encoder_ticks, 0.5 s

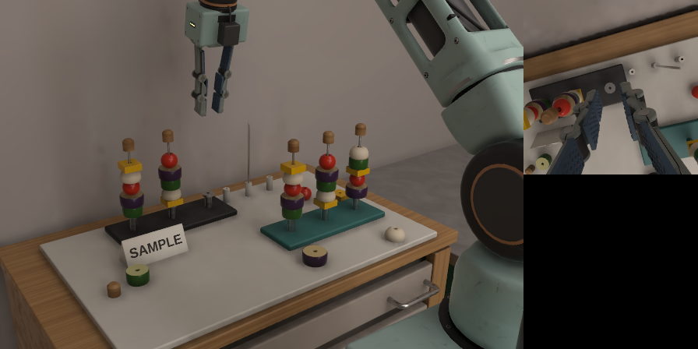R joints 2 42 0 60 1 66 -5, 706 -13 234, 21 1 -98, 6 -100 0, 25. Torso joints 435. Base. Camera -242 476 517, 78 -50 -37, -54 -84 0
2067,2529,2051,2729,2059,2795,1988,25,435,0,0,2048

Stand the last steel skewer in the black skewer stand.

2161,2579,2058,2664,2078,2795,1892,25,435,0,0,2048
